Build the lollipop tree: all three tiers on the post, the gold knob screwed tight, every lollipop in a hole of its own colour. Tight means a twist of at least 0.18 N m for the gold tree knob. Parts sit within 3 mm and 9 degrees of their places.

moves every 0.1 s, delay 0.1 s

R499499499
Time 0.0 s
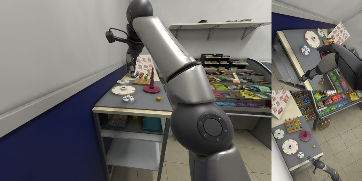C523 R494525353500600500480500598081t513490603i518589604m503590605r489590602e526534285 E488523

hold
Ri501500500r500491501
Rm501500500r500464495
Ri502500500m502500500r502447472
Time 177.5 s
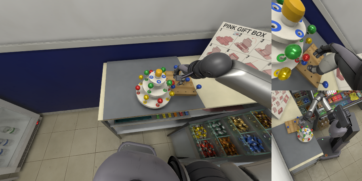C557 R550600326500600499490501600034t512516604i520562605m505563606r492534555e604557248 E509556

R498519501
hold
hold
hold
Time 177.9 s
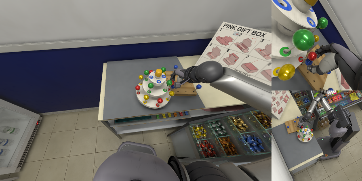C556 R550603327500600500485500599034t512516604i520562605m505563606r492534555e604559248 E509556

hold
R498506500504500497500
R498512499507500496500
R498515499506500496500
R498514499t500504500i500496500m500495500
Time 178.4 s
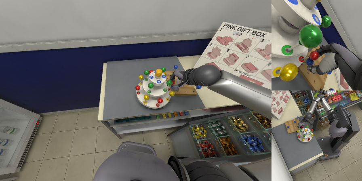C556 R550606327503600505485496599034t512516604i520562605m505563606r492534555e605560247 E509556

R498510499t500505500i500495500m500494500
R498507500t500505500i500495500m500494499
R499503500t500504500i500495500m500494499
Rt500504500i500495500m500494500
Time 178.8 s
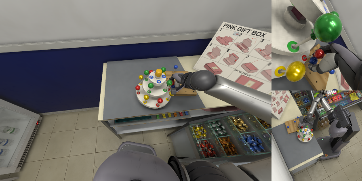C556 R550609327504600506486495599023t513521604i520556605m505556605r492534555e605561247 E509556

Rt500499500i500495500m500501500
Rt500501500i500499500m500499500
R501497500500500503500t500507498i499498499m500497498
R504494501499500506500t501512497i499496498m500494498r500500497
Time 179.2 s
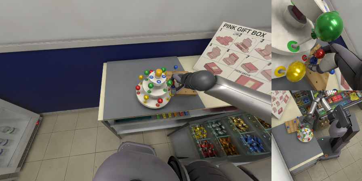C557 R550609327503600506485495599021t513521605i520554606m505555605r492534555e605561247 E509556

R506491502498500509500t501510498
R508489502497500511500
R509486503497499511500r500500498
R511481503497499510500r500500498
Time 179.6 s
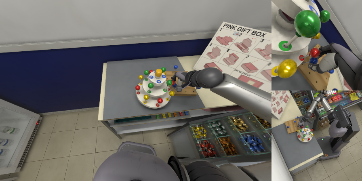C556 R552606327492600503486496599020t513522604i520554605m506555605r492534552e606563244 E509556

R511466504r500500498
R510449503499500502500t501510497r500500498
R504435501500500498500r500500498
R496430497501499496500r500501498e493478506
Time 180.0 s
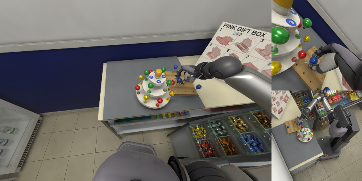C557 R556592328488599502486497599020t513522604i520554605m506555605r492534549e606560242 E509556

R482432491501499495500i499495499e491474509
R468438485502499495500t500510498r500501499e488471511
R454447479502499495500t500511498r500501499e485467512
R445456475501499495500m499494498
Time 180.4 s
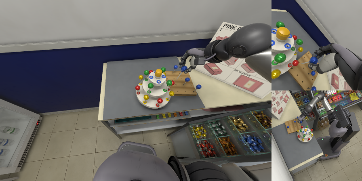C557 R548572325493600503484496599020t513522604i520554605m506555605r492536548e602551246 E509556

R439466473501500496500t501511497
R438475473501500496500t501512497i499494499
R448490477501500496500
R462502483501499497500i499494498
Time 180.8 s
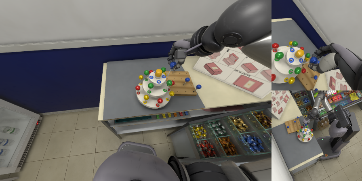C556 R530563316498600504484495599019t513523604i520554606m505555605r492536547e595539250 E509556

R478507490
hold
R496502499
hold
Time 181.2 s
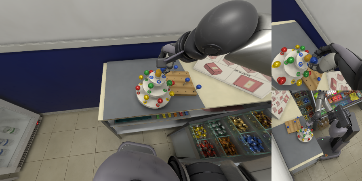C556 R524565314499600505483495598019t513523604i520554605m505555605r492536547e593537251 E509556

hold
R498503500499500498500
R498505501499500497500
R497508501
R498509501
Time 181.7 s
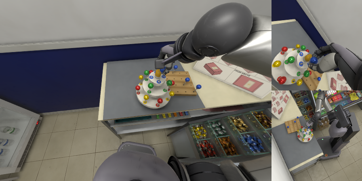C556 R524566314501600504483496598019t513523604i520554605m505555605r492536547e592536252 E509556

R498510500e502505504
R499510500t500509498i500496499m500495499
R499509500t500503500i500499500m500498500
R499507501t500499500i500501500m500501500
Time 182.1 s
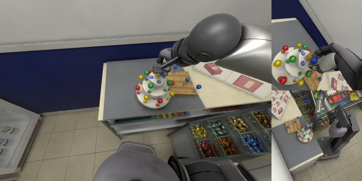C557 R524570314502600504483496598021t512522605i520554605m505555606r492536547e593537252 E509556

Rt500498500i500502500m500502500
Rt500497500i500503500m500503500
Rt500496500i500504500m500504500
Rt500496500i500506500m500505500r500499504
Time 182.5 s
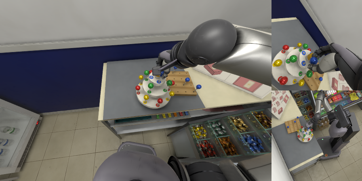C556 R524571314502600504483496598027t512519605i520557605m505559606r492536547e593538253 E509556

hold
Ri500503500r500499505
Rr500499504
R498494499r500499504
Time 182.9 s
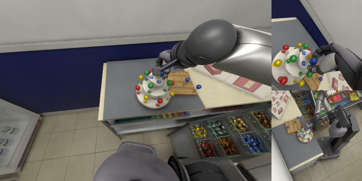C556 R524571314502600504483496598034t512516605i520562605m505562606r492534553e593538253 E509556

R498485499
R507481504
R524484512499500500500
R539496520
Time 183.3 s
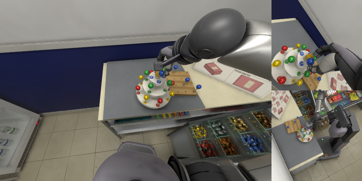C556 R527566315502600504483496598034t512516605i520562605m505562606r492534555e594537252 E509556

R549512525499499501500
R551527526499499500500
R550536525499499500500
R549540524499499500500e518534492
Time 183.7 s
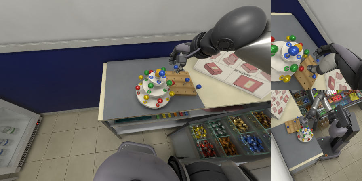C556 R542572323501600503482498598034t512516605i520562605m505562606r492534555e599546249 E509556

R547543524499499500500
R547544523499499500500
R546545523499499500500
R545545522499499500500
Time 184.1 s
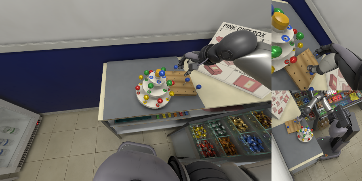C556 R560588332500600501480499598034t512516605i520562605m505562606r492534555e604556246 E509556

R544545522499499500500
R539542519
R530535515
R519525509
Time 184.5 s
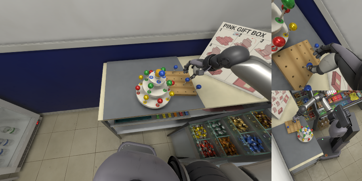C557 R571600337500600500480500598034t512516605i520562605m505562606r492534555e605561246 E509556

R510513505
hold
hold
hold
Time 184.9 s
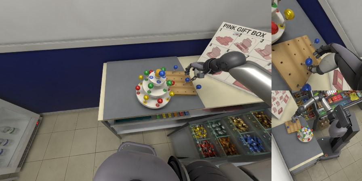C557 R574603339500600500480500598034t512516605i520562605m505562606r492534555e605562246 E509556

hold
R498506499503499498500
R498513498507499497500
R498516498
R499514498t500505500i500496500m501495500
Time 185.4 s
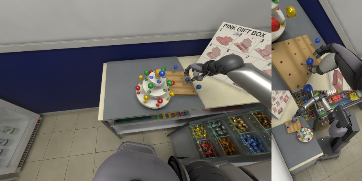C557 R574607339502600505479495598034t512516605i520562605m505562606r492534555e606564245 E509556

R499510499t500506500i500495500m501494500
R498506500t500506500i500495500m500494500
Rt500505500i500495500m500494500
R499501500t500502500i500495500m500499500
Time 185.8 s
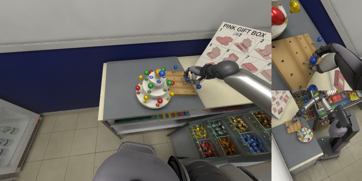C557 R574609339503600507479494598022t512522605i520556605m505556606r492534555e606564244 E509556

Rt500500499i500494500m500499499
R499499500t501504499i500498500m500496499
R499490499t501510498i499497499m500494498r500500498
R497478498t501512497i499497498m500494498
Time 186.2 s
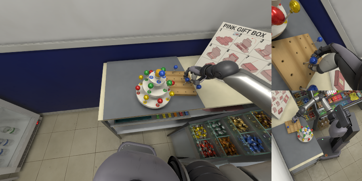C557 R574609339503600506479495598021t512522605i520555606m506555606r492534555e606564244 E509556

R488462494500497500500i499496498m500494498r500500497
R478450491499493501500e498490501
R467445487499490501500i499495499m499493498r500500498
R460444485498488502500r500500498
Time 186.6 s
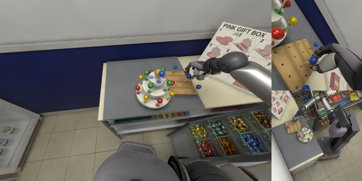C556 R567593336501600506472495596020t513523604i520555605m505555606r492534552e606561244 E509556

R455445483498487502500
R453446482498487502500t501511498r500500498
R451448482498487502500r500500498
R450450481497487502500t501512497r500501498
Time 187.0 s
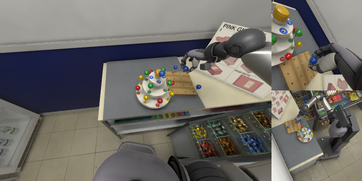C556 R552576330498600504459496591020t513523605i520554605m505554606r492534549e603554247 E509556

R448454480497487502500r500501498
R447461480497488502500i499494498
R453476482498489502500m500493497r500501499e488485513
R463490486498491502500t500513496
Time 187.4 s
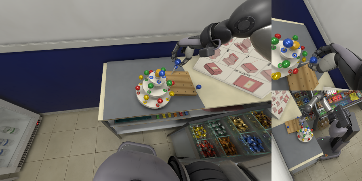C556 R536565324496600500447498585019t513523605i520554605m505554606r492535547e598546252 E509556

R477500491r500501499
hold
hold
hold
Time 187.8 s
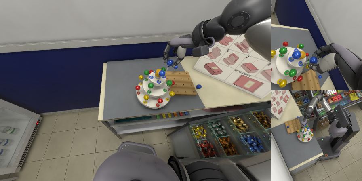C557 R532565322495600499444498583019t512523604i520554605m505554606r492536547e597545253 E509556

hold
hold
R498501500500500499500t500514496
R498502500500500498500
R498505500
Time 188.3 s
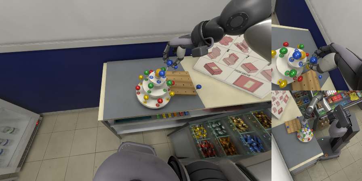C557 R532565323496600499444498583019t512523604i520554605m505555606r492536547e597545254 E509556

R498506500500500498500
R498507500
R498507500
R498507500
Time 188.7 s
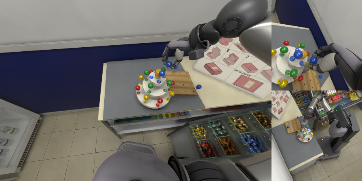C557 R532568323497600499444499583019t512523604i520554605m505555606r492536547e597545254 E509556

R498507500
R499507500
R499505500
hold
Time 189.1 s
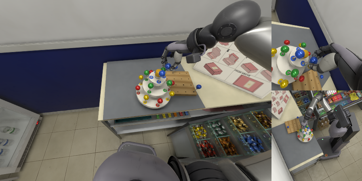C557 R532570323497600499444499583019t512523604i520554605m505555606r492536547e597546254 E509556

R499501499
hold
hold
hold
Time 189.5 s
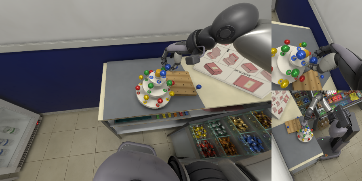C557 R532570323497600499444499583019t512523604i520554605m505555606r492536547e598546253 E509556

R499499500t501509498i500496499m500495498
R499497500t500502500i500499500m500499500
R499489500t500499500i500501500m500501500
R500482502t500498500i500503500m500502500
R509482514500503500500t500497500i500504500m500503500
R519489528500507499500t500495500i500505500m500507500r500500501
